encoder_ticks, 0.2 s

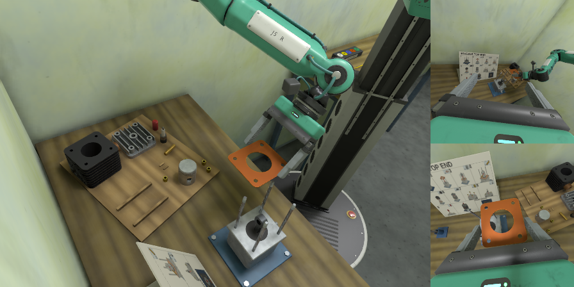R joints 38 59 -84 128 7 -92 -66, 435 -327 278, 51 -39 -77, -60 -80 1, 99. L joints 26 33 -21 112 -88 66 -24, 556 101 521, 18 -92 -34, -91 -29 29, 110. Torso joints 932. Camera 889 -359 754, -68 -12 -72, -29 95 11
2476,2720,1095,3503,2130,997,1292,99,2347,2428,1812,3328,1047,2799,1777,110,932

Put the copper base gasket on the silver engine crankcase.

2469,2677,1093,3497,2123,959,1304,98,2347,2428,1812,3328,1046,2799,1777,110,933
